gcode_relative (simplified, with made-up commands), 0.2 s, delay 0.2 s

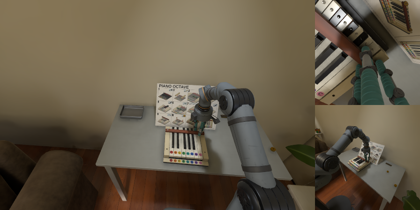R 618 -42 63, -1 -6 -100, 100 -1 -1, 32. Base. Camera 23 176 799, 74 6 -67, 8 -100 0

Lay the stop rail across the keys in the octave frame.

G91 G1 X0.0 Y0.0 Z0.0 A0.0 B0.2 C0.0 S47.5
